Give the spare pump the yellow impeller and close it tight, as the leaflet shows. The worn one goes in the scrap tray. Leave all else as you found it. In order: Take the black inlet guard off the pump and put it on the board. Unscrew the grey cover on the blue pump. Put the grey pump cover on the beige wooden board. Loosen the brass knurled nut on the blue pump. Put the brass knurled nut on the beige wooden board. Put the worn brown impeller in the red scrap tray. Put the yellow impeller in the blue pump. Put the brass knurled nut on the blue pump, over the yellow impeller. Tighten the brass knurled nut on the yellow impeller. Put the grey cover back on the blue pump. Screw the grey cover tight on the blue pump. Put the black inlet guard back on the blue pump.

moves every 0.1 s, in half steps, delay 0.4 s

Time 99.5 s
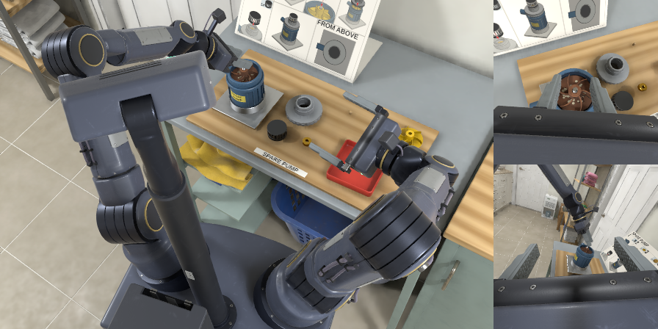C556 R525721422427507568559458569110e536667331 L481766511561570537552500414042e408680437

L498520498
L498540498502500500500
L498540498
L500526498
L500512498
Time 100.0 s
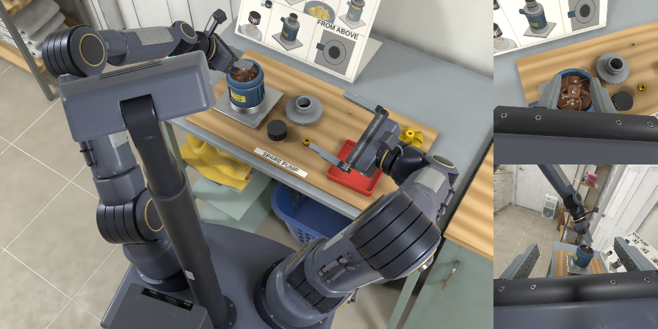C556 R525721422427507568559458569110e536667331 L481766511561570537552500414042e408680437

hold
L500500498
L500500498500500500460
L500498498500500500460
L500498498500500500460
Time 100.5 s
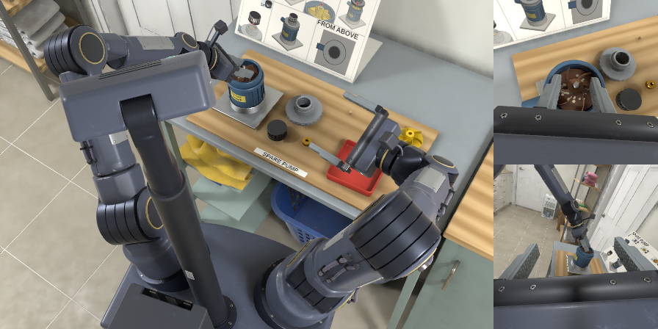C556 R525721422427507568559458569110e536667331 L481774511561570537552500414042e406684442

L500498498500500500467
hold
hold
hold
hold
hold
